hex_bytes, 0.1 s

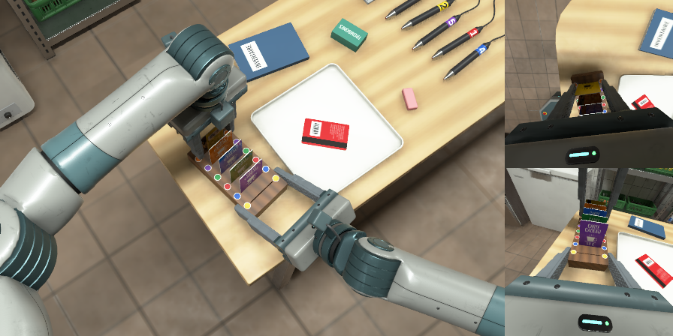R 21 911 293, -60 53 60, 71 0 71, 88. L -66 870 382, 0 100 0, 71 0 70, 62. Camera 936, 0 94 35, 100 0 0

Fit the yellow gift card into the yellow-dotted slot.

8008008008008008005C38008008008008008008B2
